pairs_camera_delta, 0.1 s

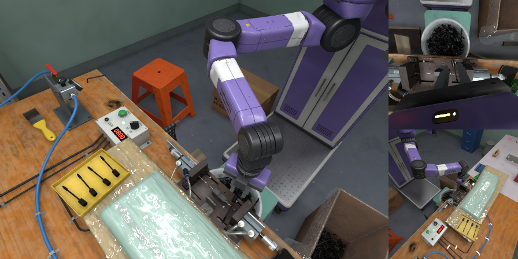R 137 185 692, -1 62 79, 86 41 -31, 26. Camera 724, 4 -65 -76

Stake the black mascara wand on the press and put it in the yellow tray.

position x=-3 y=+20 z=+20 rotation rx=+0.2 ry=+0.6 rz=+0.1
